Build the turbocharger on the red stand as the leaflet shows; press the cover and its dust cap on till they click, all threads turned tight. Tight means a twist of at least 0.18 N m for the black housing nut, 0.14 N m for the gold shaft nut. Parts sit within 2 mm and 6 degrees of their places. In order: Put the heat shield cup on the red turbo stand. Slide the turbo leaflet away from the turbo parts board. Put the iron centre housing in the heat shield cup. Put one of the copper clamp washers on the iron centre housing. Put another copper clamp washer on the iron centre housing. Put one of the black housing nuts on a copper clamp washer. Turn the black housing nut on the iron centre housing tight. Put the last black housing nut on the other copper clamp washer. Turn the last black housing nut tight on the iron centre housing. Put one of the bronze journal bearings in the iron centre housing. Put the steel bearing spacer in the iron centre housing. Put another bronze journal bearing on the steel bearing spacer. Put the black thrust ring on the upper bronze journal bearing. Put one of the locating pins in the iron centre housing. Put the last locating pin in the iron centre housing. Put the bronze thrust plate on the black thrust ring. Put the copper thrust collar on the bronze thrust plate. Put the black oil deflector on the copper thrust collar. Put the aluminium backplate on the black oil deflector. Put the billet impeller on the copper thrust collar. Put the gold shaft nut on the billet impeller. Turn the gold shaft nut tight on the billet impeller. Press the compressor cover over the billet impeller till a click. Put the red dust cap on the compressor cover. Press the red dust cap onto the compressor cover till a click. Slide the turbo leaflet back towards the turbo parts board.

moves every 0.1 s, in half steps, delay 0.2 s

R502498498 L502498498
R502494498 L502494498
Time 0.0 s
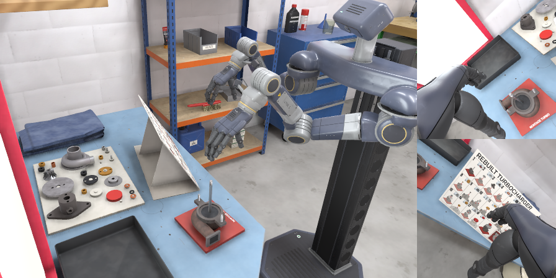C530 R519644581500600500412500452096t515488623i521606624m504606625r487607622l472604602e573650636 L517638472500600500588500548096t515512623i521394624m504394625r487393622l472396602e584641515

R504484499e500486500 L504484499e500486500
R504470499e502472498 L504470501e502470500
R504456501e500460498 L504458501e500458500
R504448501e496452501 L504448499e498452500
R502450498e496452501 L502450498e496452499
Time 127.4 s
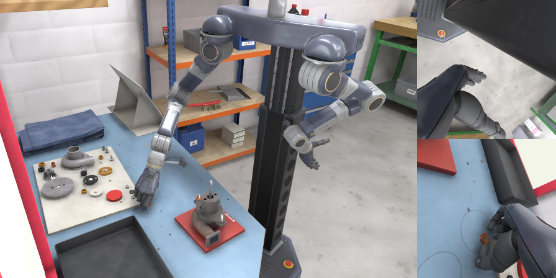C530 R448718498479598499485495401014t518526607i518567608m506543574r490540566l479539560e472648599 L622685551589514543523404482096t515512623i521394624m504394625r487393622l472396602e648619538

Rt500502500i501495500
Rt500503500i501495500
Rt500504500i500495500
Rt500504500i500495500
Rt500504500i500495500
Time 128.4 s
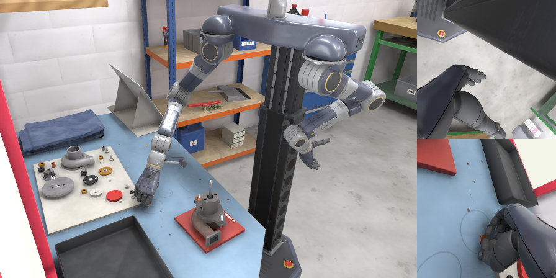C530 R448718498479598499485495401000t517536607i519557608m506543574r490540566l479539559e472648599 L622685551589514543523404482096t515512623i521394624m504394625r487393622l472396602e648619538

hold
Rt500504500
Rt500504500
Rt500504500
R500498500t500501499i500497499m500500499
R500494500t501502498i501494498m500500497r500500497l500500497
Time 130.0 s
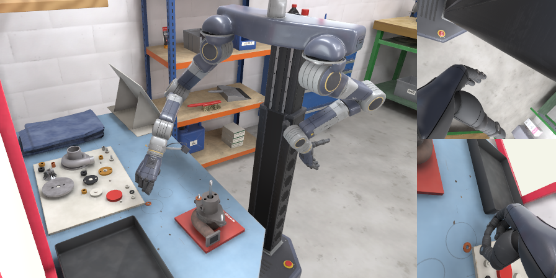C530 R453697496479598498485495401000t518542606i519554607m507544566r490541559l479540553e469645599 L622685551589514543523404482096t515512623i521394624m504394625r487393622l472396602e648619538

R538402478r500500501e469492459
R541404478t500501500e463488448
R546408473e463488432
R557418466e465486417
R571438458m500500501e471486402
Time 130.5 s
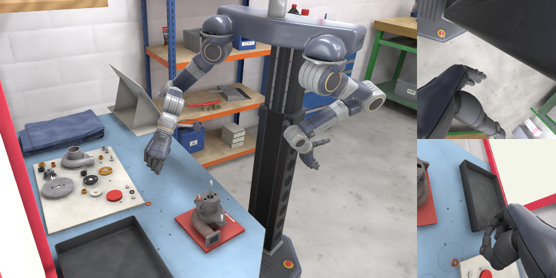C530 R464669489479598498485495401000t518542606i519554607m507544567r490542560l478540554e461643586 L622685551589513543523404482096t515512623i521394624m504394625r487393622l472396602e648619538

R582460451e483488395
R589480448e498490392
R592494445e511492393
R593498443e521490397
R592504445e530488402
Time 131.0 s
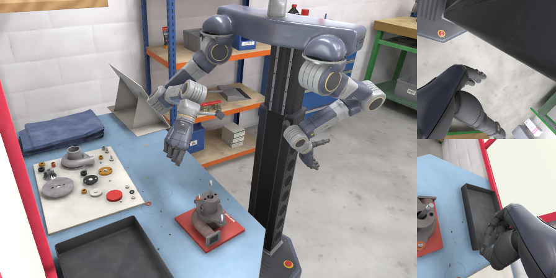C530 R485657476479598499485495401000t518542606i519554607m507544568r490542560l478540554e458640558 L622685551589513543523404482096t515512623i521394624m504394625r487393622l472396602e648619538

R590516449e539492414
R583536453e543500435
R563562463e537512468
R544586477e532524498
R525600489e524530519
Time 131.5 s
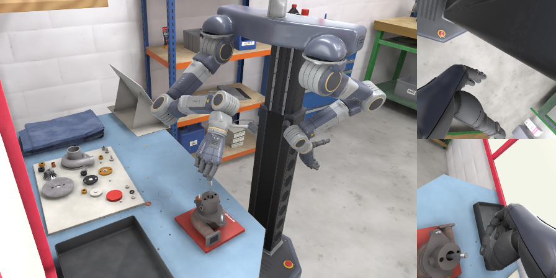C530 R508663461479598499485496401000t518542606i519554607m507544568r490542560l478540554e468639537 L622685550589514543523404482096t515512623i521394624m504394625r487393622l472396602e648618538

R512598495e518530524
R507582500e515524522
R504558500
R503528499
hold
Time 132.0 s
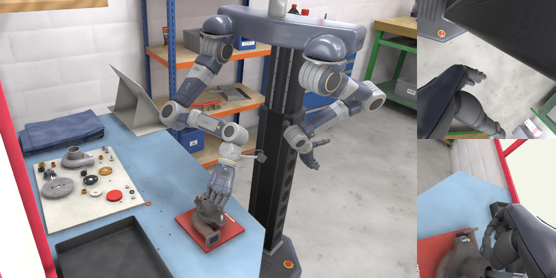C530 R514687458479598499485496401000t518542606i519554607m507544568r490542560l478540554e473646541 L622685551589514543523404482096t515512623i521394624m504394625r487393622l472396602e648618538

R501500503
hold
hold
hold
R499498502
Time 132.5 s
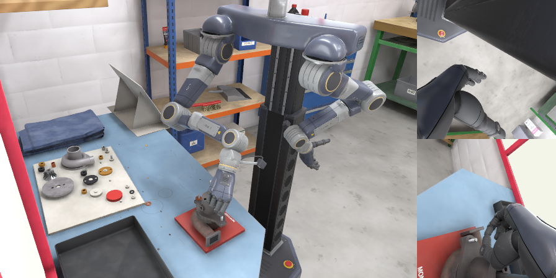C530 R514690458479598499485495401000t518542606i519554607m507544568r490542560l478540554e473646542 L622685551589514543523404482096t515512623i521394624m504394625r487393622l472396602e648619538

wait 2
R495466504500498496500
R492430507500496493500t500498500i500501500m500500501r500500501l500500501
R489408507500496493500t499490501i499509501m500500502r500499503l501499502e473476491
R483400509501494491500t499483502i498516501r500499505l501498503e469470486
R469402517500494488500t499484501i498516500m500500502r500499505l500499503e466474503
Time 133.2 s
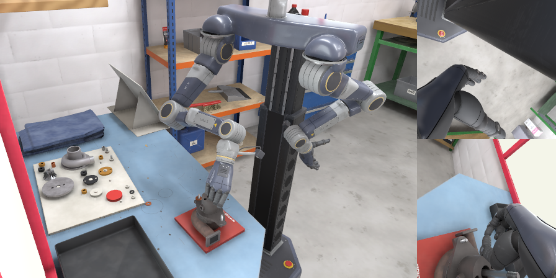C530 R513677459484599498487496401000t518539606i519556607m507544569r490541561l479540555e470643541 L622685551589514543523404482096t515512623i521394624m504394625r487393622l472396602e648618538

R454414527500494488500t500489501m499500505r499500502l500499502
R435440541500494488500t500494500r499500501l500500502
R418468549500494488500t500497499m500500503
R410486554502494489500e472510595
R409496556501494491500e480508597
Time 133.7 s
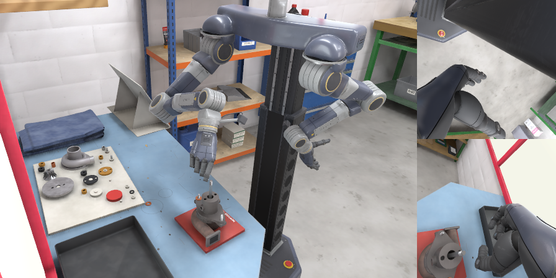C530 R498657468495600497492496400021t517522607i517572608m506543574r490540566l479539559e460641553 L622685550589514543523404482096t515512623i521394624m504394625r487393622l472396602e648619538

R408500555501494491500e492508597
R409504553502494489500e501506589
R411516552500494488500e514510582
R415534550499494490500e524514574
R429556542501494491500e530516559
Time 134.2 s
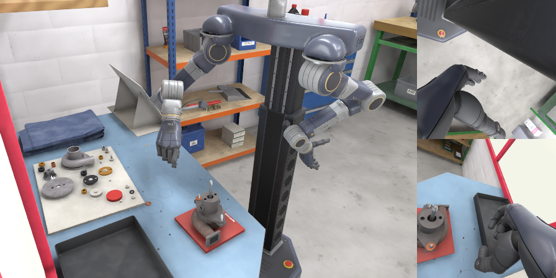C530 R473659483505600497498497400021t517521606i517572608m506543574r490540566l479539559e459643579 L622685551589514543523404482096t515512623i521394624m504394625r487393622l472396602e648619538

R442576536502494489500
R452588527501494491500
R459594522501494491500
R464596523501494491500
R462594522501494491500e517508507
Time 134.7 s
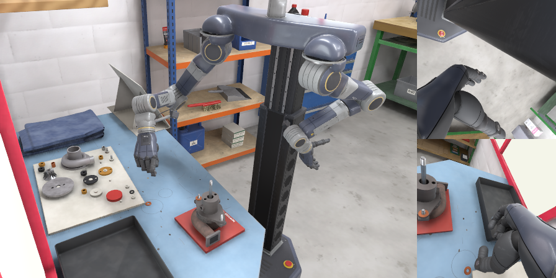C530 R457680492515599498504497400021t517521606i517572608m506543574r490540566l479539559e469649590 L622685551589514543523404482096t515512623i521394624m504394625r487393622l472396602e648619538

R462594522500494493500e507504500
R464592523500496493500e502504492
R470578520500496493500
R476558514500496496500
R486532508499498497500
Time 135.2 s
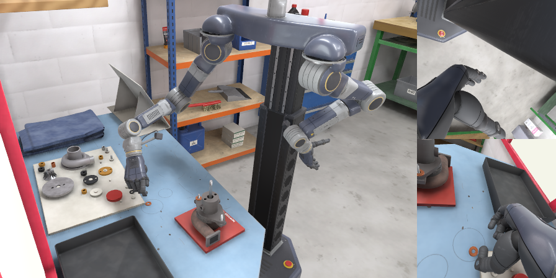C530 R447705498524597498508496400021t517521606i517572608m506543574r490540566l479539559e471650589 L622685551589514543523404482096t515512623i521394624m504394625r487393622l472396602e648619538

hold
hold
hold
hold
hold
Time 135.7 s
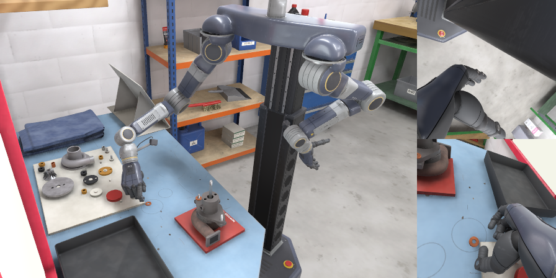C530 R446709499525597498509496400021t517521606i517572608m506543574r490540566l479539559e471650587 L622685551589514543523404482096t515512623i521394624m504394625r487393622l472396602e648619538

R503500499
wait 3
R507514500502500501500t500502500i500498500
R512530500t500505499i501496499m500500498r500500498l500501499
R512534500502500501500t500502500i500498500m500500499r501500500l500501500
R509528501502500501500t500499500i500501500m499500500l500500501
R509522501t500498501m500500501r500500501
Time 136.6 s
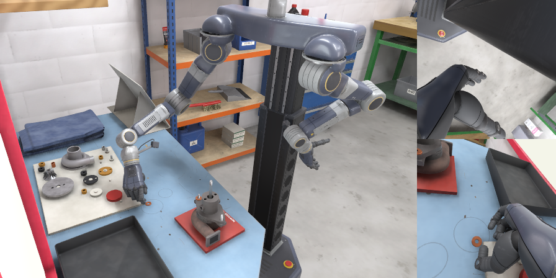C530 R447714499525597499509497400017t517524606i517570607m506543574r490540565l478539559e472652586 L622685551589514543523404482096t515512623i521394624m504394625r487393622l472396602e648619538

R506516501502500501500m500500501
R504510500
R504506500
hold
hold
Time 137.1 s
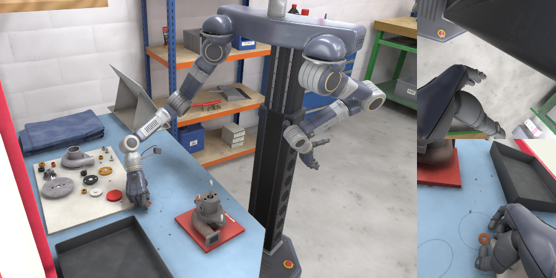C530 R449719499525597501509498400020t517523607i517571607m506543574r490540566l478539560e473652585 L622685551589514543523404482096t515512623i521394624m504394625r487393622l472396602e648619538

hold
R500500500
hold
R500500500
hold
hold
R500500500
hold
R502500501
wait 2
Rt500504499i500496500
Rt500505500
Ri500495500
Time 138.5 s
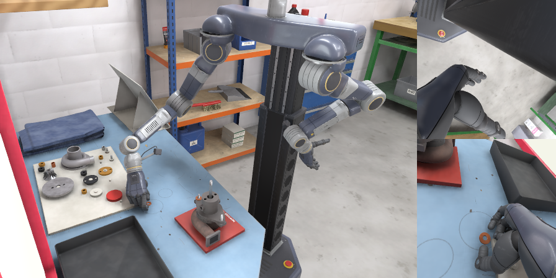C530 R449719499525597501509498400019t517523607i517571607m506543574r490540566l478539560e473652585 L622685551589514543523404482096t515512623i521394624m504394625r487393622l472396602e648619538

Ri501495500
hold
Rt501501500i501495500
Rt500502500i500495500
Rt500503500i500495500
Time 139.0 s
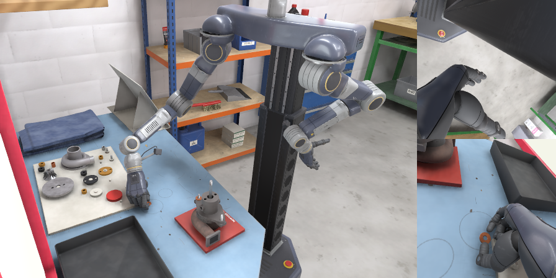C530 R449719499525597501509498400011t517528607i518564607m506543574r490540566l478539560e473653585 L622685551589514543523404482096t515512623i521394624m504394625r487393622l472396602e648619538

Rt500504500i500495500
Rt500501499i500499499l501500499
Rt501503498i501497498m500500497r500500497l501500497
hold
Rt500504498i501495498m500500497r500500497
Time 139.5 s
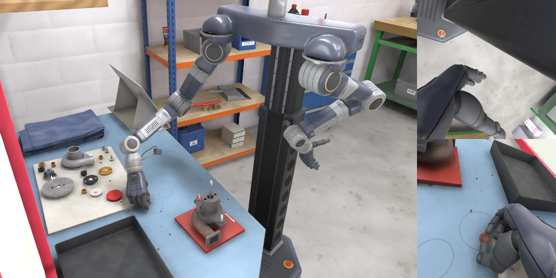C530 R449719499525597501509498400008t517529607i518561608m506543574r490540566l479539559e473653585 L622685551589514543523404482096t515512623i521394624m504394625r487393622l472396602e648619538

Rm500500497r500500497l501500497
Rt499502498i500496498m500500497
Rt499502499m500500497r500501498l500501498
hold
hold
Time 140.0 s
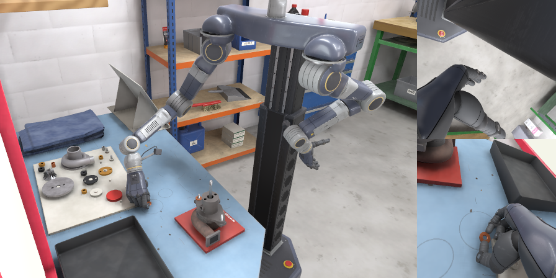C530 R449719499525597501509498400007t518530607i518562608m506544569r490540561l479539555e473653585 L622685551589514543523404482096t515512623i521394624m504394625r487393622l472396602e648619538

hold
hold
hold
R500496500
R500492500
R502488501
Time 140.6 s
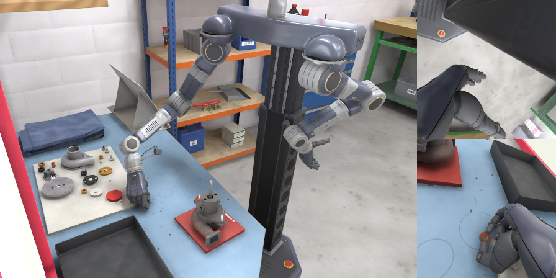C530 R449719499525597501509498400007t518530607i518561608m506543568r490541560l479540555e473652585 L622685551589514543523404482096t515512623i521394624m504394625r487393622l472396602e648619538

R502484501
R501478498500498500500e490492506
R504454489500494500500e477486503
R508434475500488500500e466480494
R513434454500476500500
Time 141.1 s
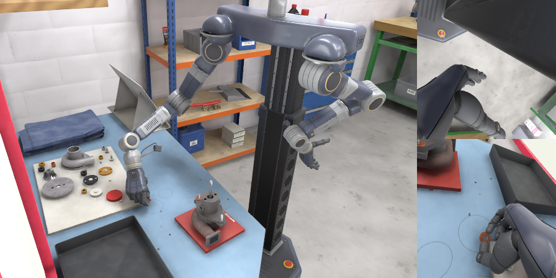C530 R449712498525597501511498401007t518530607i518561608m506543568r490541560l479540555e471651586 L622685551589513543523404482096t515512623i521394624m504394625r487393622l472396602e648618538

R517442436500466500500
R519448428499462497500
R523452430498464499500
R530458432498464499500
R539466437500462500500t498502498i501495498
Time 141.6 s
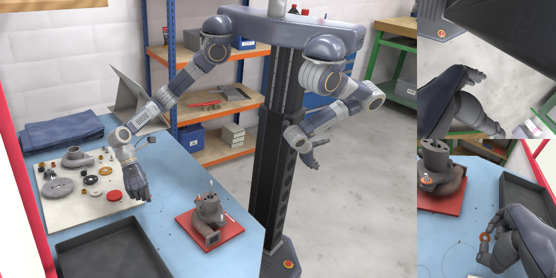C530 R453697481524597508540498408007t518530607i518561608m506543568r490541560l479540555e457641570 L622685551589513543523404482096t515512623i521394624m504394625r487393622l472396602e648619538

R549474440500464500500
R558482444498464499500m500501499r500501499e500468417
R567492449498464499500t499503498i501494497m500501498r500501498l500501499e508472419
R573498455498464499500l500501498
R578498462498464499500m500500498r500501498
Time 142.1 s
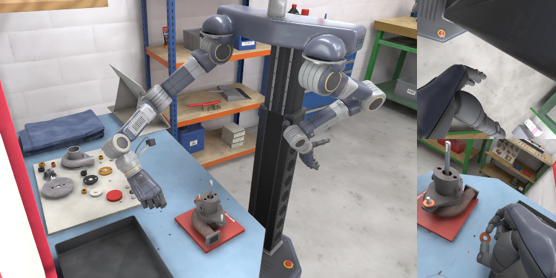C530 R467691465520597516570497428008t517530607i518562609m506544567r490542560l479540554e455632546 L622685551589513543523404482096t515512623i521394624m504394625r487393622l472396602e648619538

R580498470499464502500
R583500481499464502500
R585500489498464499500
R588498496498462499500
R588498500500464500500e536488458
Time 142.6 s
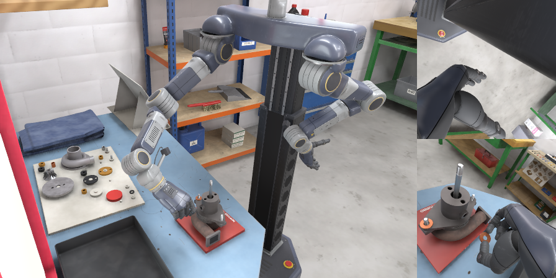C530 R490691457514597521590497457008t517530607i518562609m506544565r490542558l478541553e464629529 L622685551589514543523404482096t515512623i521394624m504394625r487393622l472396602e648619538

R579500504500468500500
R562500504500474500500
R535498504501486498500
R510498503
hold
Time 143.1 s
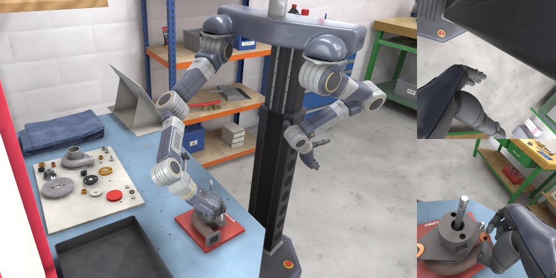C530 R508691458508597524598497483008t517530607i518562609m506544565r490542558l478541553e473627520 L622685550589514543523404482096t515512623i521394624m504394625r487393622l472396602e648618538

R501498503
hold
R503500502
R519502504496500502500
R537502508494500503500
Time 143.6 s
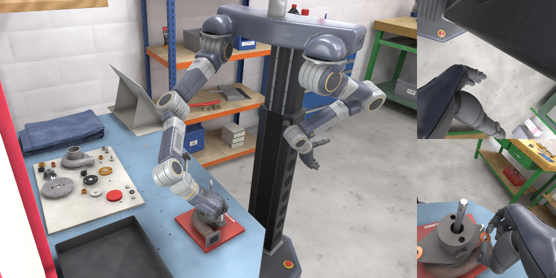C530 R508691458508597524598496482008t517530607i518562609m506544565r490542558l478541553e473627520 L622685550589514543523404482096t515512623i521394624m504394625r487393622l472396602e648618538

R541502510495500501500
R534504509495500501500
R519508507
R505510503
R502508501
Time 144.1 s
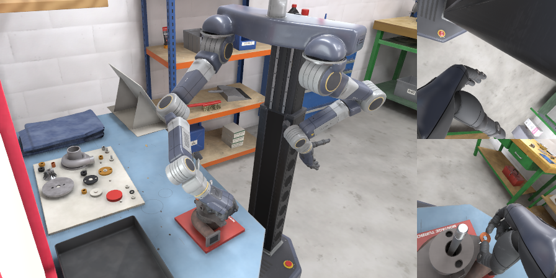C530 R517692459506598520598497483008t517530607i518562609m506544565r490542558l478541553e473631523 L622685551589514543523404482096t515512623i521394624m504394625r487393622l472396602e648618538

R501506503
R499508502
R499508502
R501512503
R501518503
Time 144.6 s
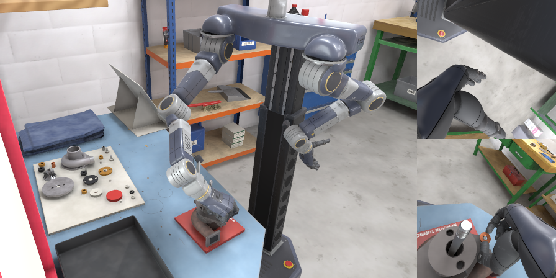C530 R517695459506598520598497483008t517530607i518562609m506544565r490542558l478541553e474631523 L622685550589514543523404482096t515512623i521394624m504394625r487393622l472396602e648618538

R501514503
R501508503
hold
hold
hold
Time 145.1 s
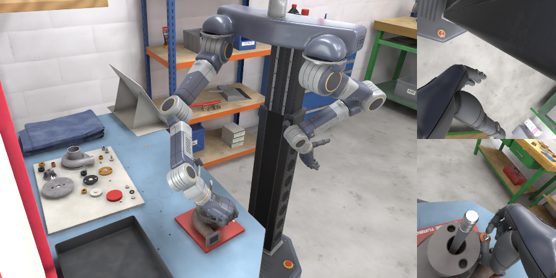C530 R517698459506598520598497483008t517530607i518562609m506544565r490542558l478541553e475632523 L622685550589514543523404482096t515512623i521394624m504394625r487393622l472396602e648618538

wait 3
R500498504
hold
hold
Rt500502499i501495497
Rt500501500i500498499
R501498503t500499500i500501500
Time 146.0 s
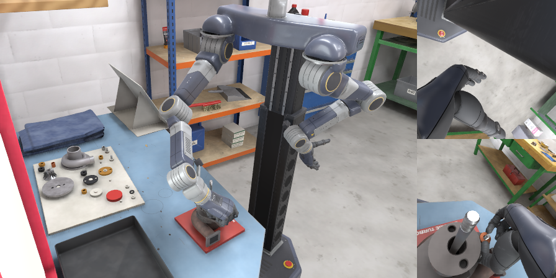C530 R517698459506598520598497483008t517530607i518562609m506544565r490542558l478541553e475632523 L622685550589514543523404482096t515512623i521394624m504394625r487393622l472396602e648618538

Rt500497500i500502500
Rt500496500i500504500
Rt499492500i499509500m500499503r500500502l500500502
Ri499509499m500499506r500498504l500499504
Rm500500506r500500504
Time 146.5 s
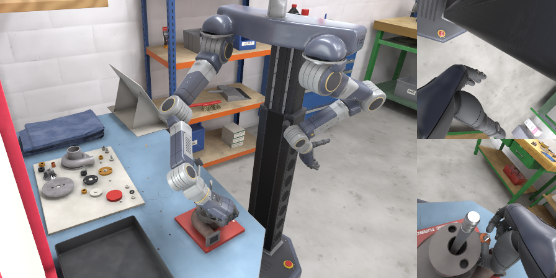C530 R517698459506598520598497483015t517526607i518566608m506544565r490542558l478541553e475632523 L622685550589514543523404482096t515512623i521394624m504394625r487393622l472396602e648618538

Rt500499499m500500506r499501503l500500503
Rr500500502l500500502
R500496500r500500502
R498478492m500500501
R497456482r500500502l501500501e493474484
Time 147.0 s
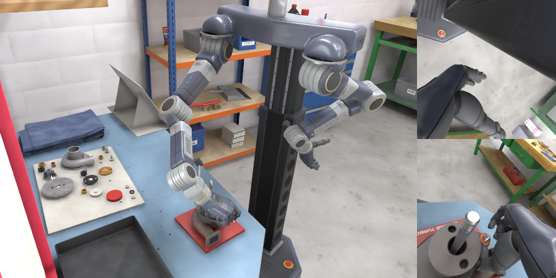C530 R517698459506598520598497483021t516522606i517573607m506543573r490542563l478540558e475632523 L622685550589514543523404482096t515512623i521394624m504394625r487393622l472396602e648618538

R490436478r500499501e487466483
R482420483r500499501e479466488
R477410507r500499501l500499501e462474510
R475406532
R476406541
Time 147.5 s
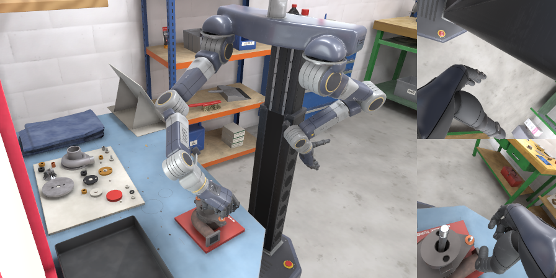C530 R513680455506598520598497483021t516522606i517573607m506543574r490541565l479540559e469625521 L622685550589514543523404482096t515512623i521394624m504394625r487393622l472396602e648619538

R477410540
R481424533
R486444524e476480514
R494470515
hold
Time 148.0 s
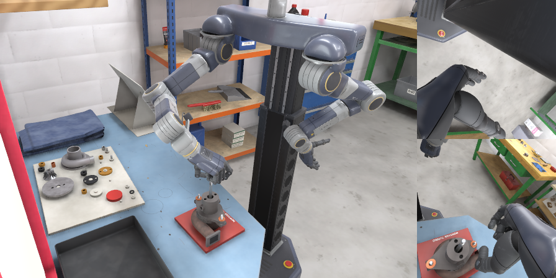C530 R507658464506598519598497483021t516522606i517573607m506543574r490540566l478539559e459620528 L622685551589513543523404482096t515512623i521394624m504394625r487393622l472396602e648618538

hold
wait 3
Rt501499501i500501502m500500501
Rt501495509i500508511m499501512
Rt501484516i501520517m498513534
Rt501473515i503528513m499544547
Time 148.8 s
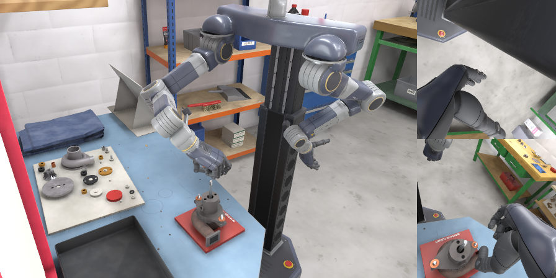C530 R507657465506598520598497483024t517520609i517575611m506543577r490540566l478539559e458620528 L622685550589514543523404482096t515512623i521394624m504394625r487393622l472396602e648618538

Rt499472508i506523505m501558537
Ri506511500m502549516
Rt498492499i504504500m502525502
Rm500509500
Rm500503500
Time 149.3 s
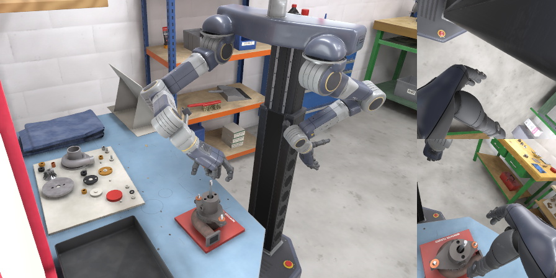C530 R507657465506598520598497483096t516488623i523605624m506603625r490540566l478539559e458620528 L622685550589513543523404482096t515512623i521394624m504394625r487393622l472396602e648618538

hold
hold
hold
R501498503
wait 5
R468510519498514503500t499509501i500492501m500496500
R436520539498530508500t499517501i500484501m500488500
R423524548498536508500m500488500
R421526549496536507500t500513500i500488500m500488500e468526590
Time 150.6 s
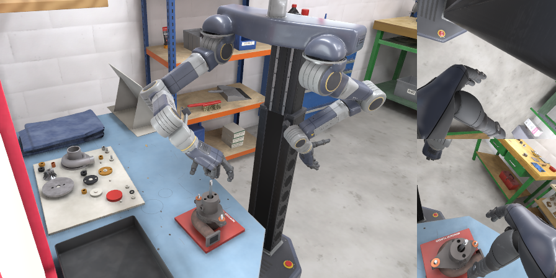C530 R502658467506598519597499475095t515493624i523601625m506604625r490540566l478539559e454623536 L622685550589514543523405482096t515512623i521394624m504394625r487393622l472396602e648618538

R422526547498534508500t500514500i500488500m500488500
R425526544498534508500t500515500i500487500m500488500
R425526544498536508500t500508500i500488500m500488500
R425526544498536508500t500503500i500495500m500488500e498520582
R424526546499536509500t500502500i500496500m500495500
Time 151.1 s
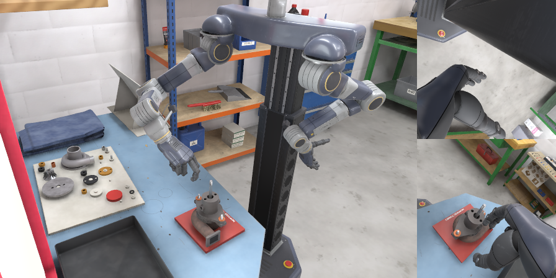C530 R480666480504599514583504444050t515516624i523579625m506583625r490540566l478539559e449631561 L622685551589513543523404482096t515512623i521394624m504394625r487393622l472396602e648618538

R424526546499534509500m500495500
R424526543497534510500t500503500
R424526543497536510500t501503500i500498500m500497500e518516564
R425526544498536508500t501512498i500493499m500493498r500500498l501500498e519512559
R425526544498536508500t500503500i500498500m500498500r500499500l501500500
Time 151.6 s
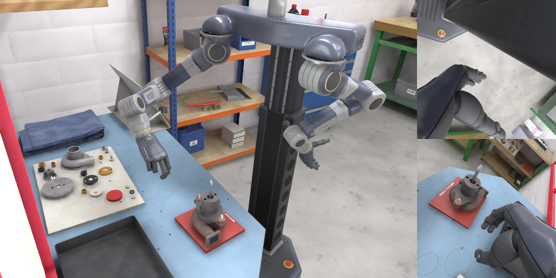C530 R458674492501599511558508419039t515520624i523573625m506573625r490540566l478539559e453636581 L622685551589514543523404482096t515512623i521394624m504394625r487393622l472396602e648619538

R424526543498534511500t500498500i500502500m500501500r500500501
R424526543498534511500l500500501
R424526543498536508500
R424526543498536508500e521510531
R424526543499536509500e519506527
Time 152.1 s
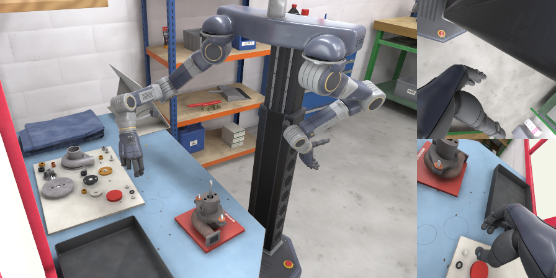C530 R436681504497600509526510404036t515521624i523573625m506572625r490540566l479539559e460640593 L622685551589514543523404482096t515512623i521394624m504394625r487393622l472396602e648619538

R425526544498536511500e520508521
R426526543497536510500
R425526542497534510500
R425526542498534508500
R424526543498536508500
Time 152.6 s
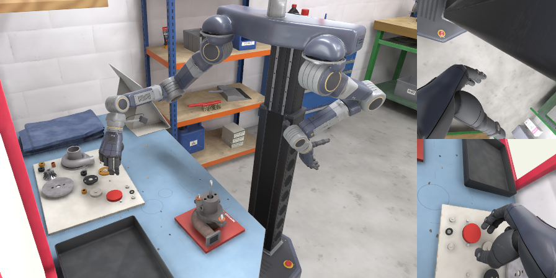C530 R415689516492599509491508401037t515521624i523573625m506572625r490540566l479539559e465643598 L622685551589514543523404482096t515512623i521394624m504394625r487393622l472396602e648619538

R424526543498536511500e503502502
R424524543498536511500e499498502
R426524543498536511500
R427524541497534510500
R428524539498532508500
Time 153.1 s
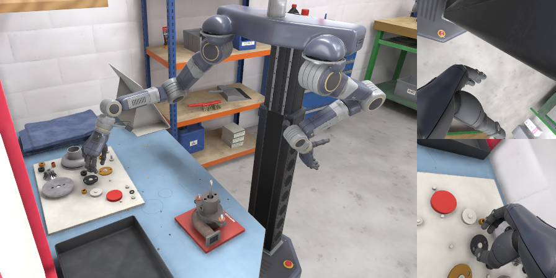C530 R393696529487599510457504410037t515521624i523573625m506572625r490540566l479539559e466643598 L622685551589514543523404482096t515512623i521394624m504394625r487393622l472396602e648619538

R436522534498530508500
R463512520499518506500
hold
hold
hold
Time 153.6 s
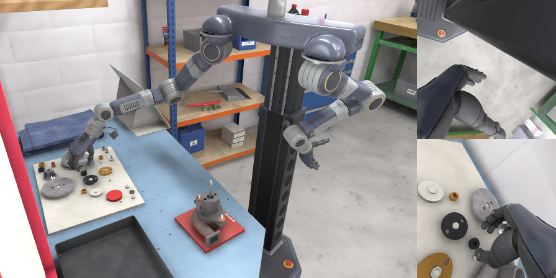C530 R377702537485598512437499423037t515521624i523573625m506572625r490540566l479539559e464643595 L621685551589513543523404482096t515512623i521394624m504394625r487393622l472396602e648619538

hold
hold
hold
R504498498
hold
hold
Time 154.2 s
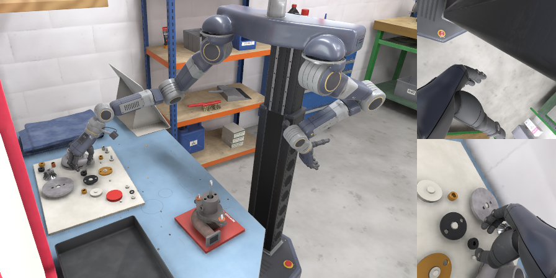C530 R377702537484598512437499422037t515521624i523573625m506572625r490540566l479539559e464643595 L622685551589513543523404482096t515512623i521394624m504394625r487393622l472396602e648619538

hold
R499516502t500503500i500499500m500499500
R497532505t500509499i500496500m500496499r500500498l500500499
R496534507503502499500t500503500i500499500m500498500r500500499l501500500
R497526505t501509498i500495499m500495499r500500498l500500498
R498520503t500496501i500501500m500502501r500500501l500500501
